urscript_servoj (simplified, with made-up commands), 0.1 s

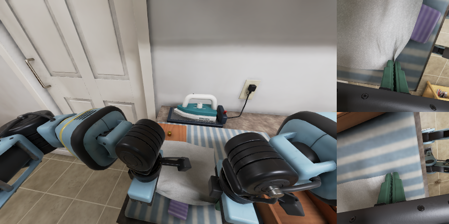R joints 136 34 -101 135 -83 80 12, 341 -108 895, 2 0 -100, -100 4 -2, 2. L joints 114 28 -80 130 89 -99 8, 349 80 895, 1 0 -100, -100 5 -1, 2. Torso joints 353. Base. Head 8 35. Camera 218 13 1271, 81 12 -57, 15 -99 0
right: servoj([2.3799, 0.5850, -1.7667, 2.3516, -1.4559, 1.3881, 0.2085])
right: rq_move(251)
left: servoj([1.9948, 0.4934, -1.3919, 2.2749, 1.5614, -1.7301, 0.1451])
left: rq_move(251)
set_torso([0.353])
set_base([0.000, 0.000, 0.0000])
set_head([0.1460, 0.6131])

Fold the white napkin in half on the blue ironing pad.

right: servoj([2.3759, 0.5859, -1.7707, 2.3446, -1.4611, 1.3882, 0.2025])
right: rq_move(253)
left: servoj([1.9898, 0.4961, -1.3964, 2.2684, 1.5522, -1.7266, 0.1361])
left: rq_move(255)
set_head([0.1479, 0.6108])
